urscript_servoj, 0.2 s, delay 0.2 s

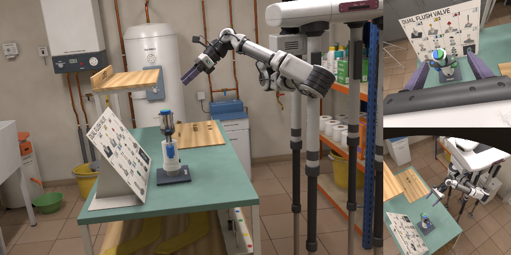R joints -108 92 51 141 96 75 -46, 601 192 369, 79 12 -60, 15 -99 0, 80. Torso joints 677. Base. Camera 483 1548 572, 8 -96 -28, -99 -5 -10
servoj([-1.8866, 1.5975, 0.8896, 2.4539, 1.6688, 1.3052, -0.7988])
rq_move(70)
set_torso([0.677])
set_base([0.000, 0.000, 0.0000])

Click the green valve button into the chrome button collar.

halt
